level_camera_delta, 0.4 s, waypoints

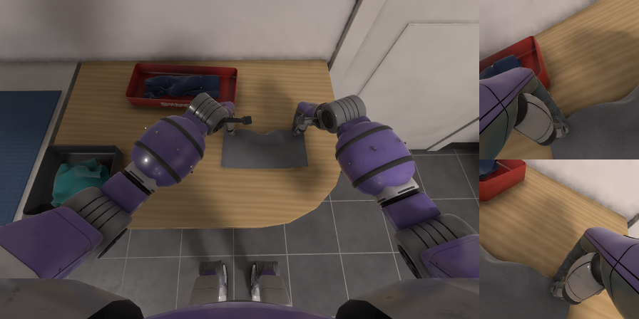R 170 615 370, -17 98 -12, 0 12 99, 0, tips 14 41 123, 16 54 124, 7 45 63, -10 43 55. L -21 615 370, 17 98 -12, 0 -12 -99, 0, tips 15 -40 123, 17 -53 124, 7 -45 63, -10 -43 55. Base. Head 0 66. Camera 639, 0 91 41, 100 0 0

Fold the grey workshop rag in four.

R500504504500500500500t503514495i502487495m500500500r500499500 L500504504499500500500t502487495i502512495m500500500r500500500 E500499
